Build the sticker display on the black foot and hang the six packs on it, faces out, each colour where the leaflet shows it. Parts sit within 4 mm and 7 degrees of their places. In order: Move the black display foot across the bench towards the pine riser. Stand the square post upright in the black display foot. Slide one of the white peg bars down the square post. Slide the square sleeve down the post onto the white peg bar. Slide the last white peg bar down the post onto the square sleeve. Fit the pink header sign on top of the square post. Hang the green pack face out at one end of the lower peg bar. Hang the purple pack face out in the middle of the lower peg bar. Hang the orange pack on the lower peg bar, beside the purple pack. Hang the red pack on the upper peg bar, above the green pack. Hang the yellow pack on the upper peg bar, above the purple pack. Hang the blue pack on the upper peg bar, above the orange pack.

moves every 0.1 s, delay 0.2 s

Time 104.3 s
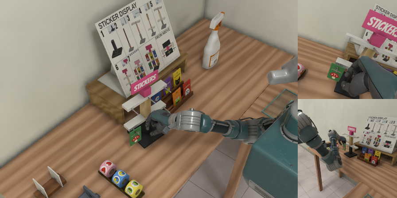C546 R499763466461592502443474578004t515533624i516561625m506543574r491540566l478539559e605763462

R548498532495495499500
R541494536495495499500
R533492541495496499500
R523489547495496499500
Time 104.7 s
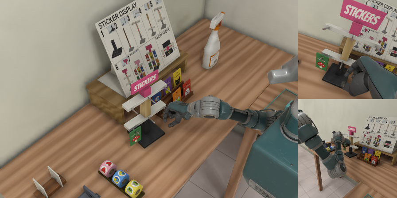C546 R521762480463592492437481576004t515533624i516561625m506543574r491540566l478539559e632758473

R515488552495496498500
R506488556496496498500
R499490556496496499500
R494493556496496499500
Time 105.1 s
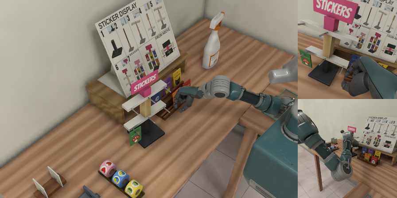C546 R529758500465592484433488573004t515533624i516561625m506543574r491540566l478539559e639747483

R491496556496496499500
R489500556496497498500
R488503555496497498500
R488506555496497498500
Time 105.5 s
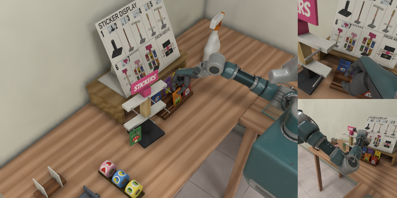C546 R527756520468592477429493570004t515533624i516561625m506543574r491540566l478539559e634742489

R489508553496497498500
R491508543498497498500
R493507530499498499500
R496504514
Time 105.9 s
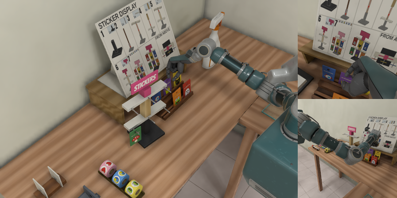C546 R522758543472591469425500566004t515533624i516561625m506543574r491540566l478539559e619735494

hold
hold
hold
R500500499
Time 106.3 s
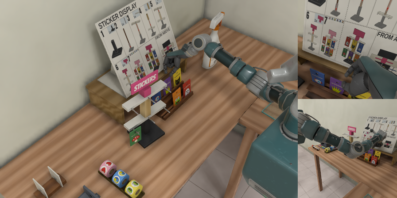C546 R520760551473590467424501565004t515533624i516561625m506543574r491540566l478539559e611730496

hold
R500503498500500499500
R501510497
R502515496
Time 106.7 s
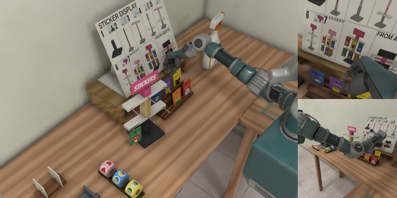C546 R520760551473591467424501565004t515533624i516561625m506543574r491540566l478539559e611730496

R502516496
R502511497
hold
hold
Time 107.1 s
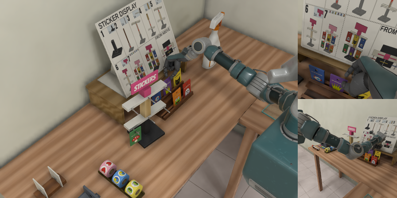C546 R520765551474591467424502565004t515533624i516561625m506543574r491540566l478539559e611732495

hold
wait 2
R500498498
hold
hold
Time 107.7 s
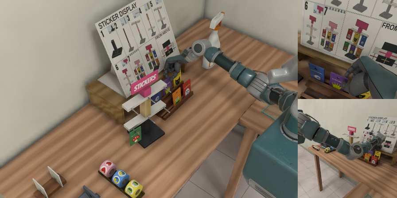C546 R520766551474591467424502565004t515533624i516561625m506543574r491540566l478539559e611733494

hold
Rt500504500i500496500
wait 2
Rt500503500i500496500
Rt500503500i500496500
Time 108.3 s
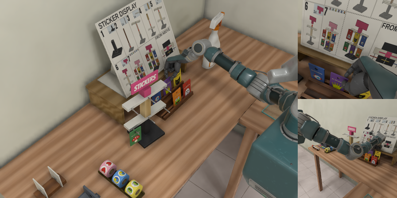C546 R520766551474591467424502565000t515536624i516558625m506543574r491540566l478539559e611733494

Rt500503500
Ri501497500
Rt500503499i500496499m500500499
R499492498m500500497r499500498l501500498
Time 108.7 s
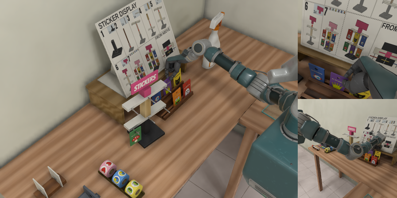C546 R520766551474591467424502565000t515538624i516555626m506543574r491540566l478539559e611733494

R498479500t501505498i501495498r500500497
R500468499m500500497l501500497
R505466494m500500497r500501497
R512467483502499500500t500504499l500501498
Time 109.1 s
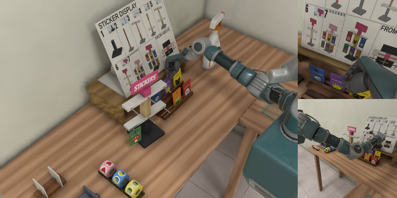C546 R520761551474591467424502565000t515538624i516554625m507543572r490540564l479539557e611731496

R519468472503499500500e533501502
R523472461503499501500
R523479453503500501500
R518487448503500502500
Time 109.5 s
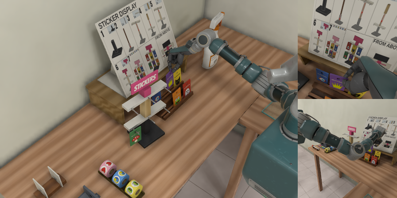C546 R524749546474592470424500565000t515538624i517554625m507543569r490541561l479540555e619730497

R514495444503500502500
R510502442502501502500
R507506442503501503500
R503510442503501504500
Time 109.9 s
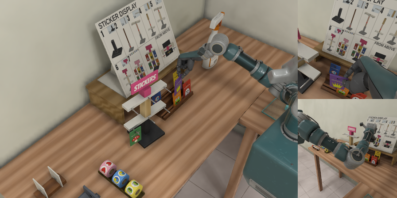C546 R533744526471592475424494565000t515538624i517554625m507543569r490541561l479540555e635734494

R499513443503502504500
R493516445503502504500
R486518448504502505500
R478521453504503505500
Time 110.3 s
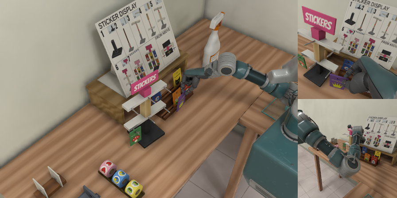C546 R535747504466592480426488566000t515538624i517554625m507543569r490541561l479540555e645740488

R470523458504504506500t501505499i500496499m500500499
R464524466504504506500
R460524475504504506500
R464520486503504505500
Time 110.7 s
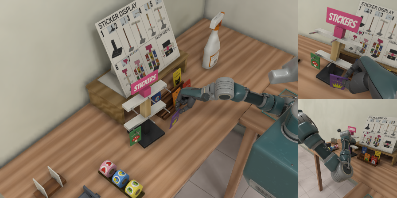C546 R526756485459590486430479569000t515538624i517554625m507543569r490541561l479540555e640752478

R472515497502503504500
R483508503
R492503502501501501500
hold
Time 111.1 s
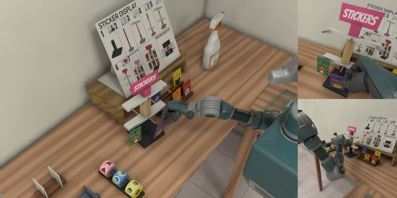C546 R512764479452587492436471571000t515539624i516554626m507543568r490541561l479540555e628762468

hold
hold
hold
hold
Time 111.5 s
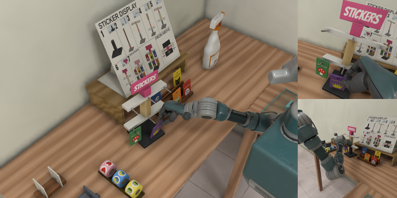C546 R510765479451587493437470571000t515539624i516554626m507543568r490541561l479540555e627762468

R500500500
hold
hold
hold
R499500500500502501500
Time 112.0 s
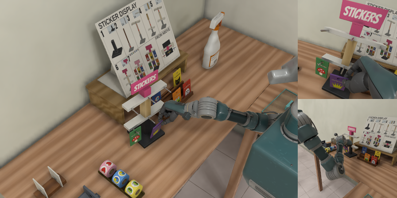C546 R510765480451587493437470571000t515539624i516554626m507543568r490541561l479540555e627762468

R498500502500504503500
R497501503501506503500
R495500505501506503500
R491500507
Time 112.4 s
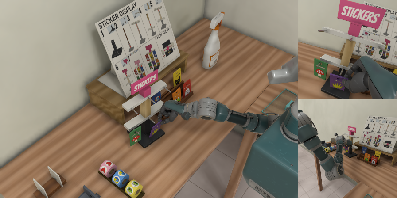C546 R509765481449586494440469574000t515539624i516554626m507543568r490541561l479540555e627763466

R490500510
R490499511
R491499510
R494499505e496496506
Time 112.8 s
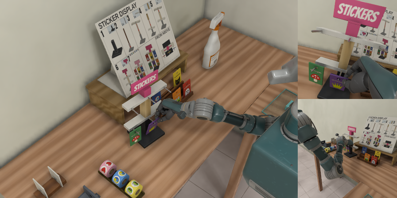C546 R505765485447585497444467576000t515539624i516554626m507543568r490541561l479540555e623764465

hold
Rt502504499
hold
hold
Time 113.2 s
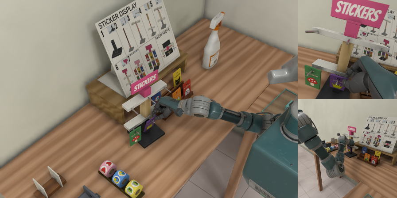C546 R504765487447585497444467576000t515539624i516554626m507543568r490541561l479540555e622763467

hold
hold
R499500498
hold
hold
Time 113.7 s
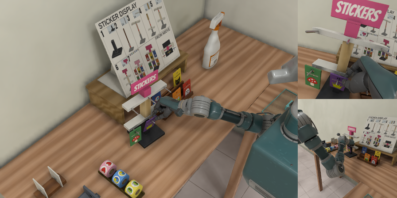C546 R504765487447585497444467576000t516539624i516554626m507543568r490541561l479540555e622763467

R500499498
hold
R501500498501499500500t500502499i500498499
R501501498502497500500t499500500i500499500
R500502499502497500500t500499500i500501500
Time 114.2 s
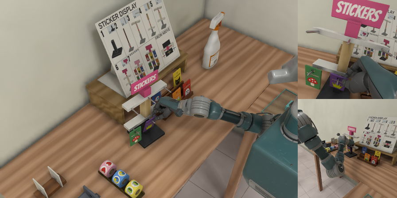C546 R503765487447585497444467576000t516539624i516554626m507543568r490541561l479540555e622763467

R500501499t501498500i500502500
Rt501498500i500503500
Rt500497500i499503500
R501498499t500497500i499505500m500500502r500500501l500500501
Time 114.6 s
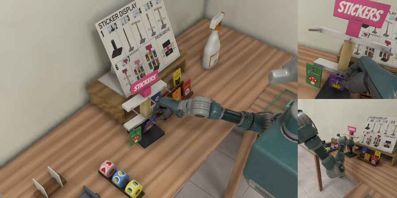C546 R504766487447585497441466573000t515537625i516555626m507543568r490541561l479540555e622762467

R502495499r500500502l500499502
R502493499t500499500m500500502r500499503l500499503
R502495499i500501500m500500502r500499503
R501497499t499499500m500500502r500500502l500500502
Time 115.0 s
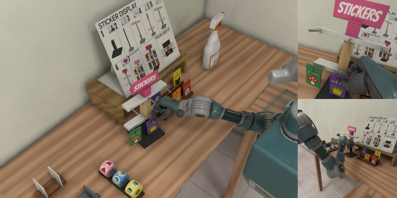C546 R504765487447585497442466574003t516534624i516560626m507543570r490541563l479540557e623762468

Rm500500502r500500502
R500499499m500500502
Rm500500502
hold
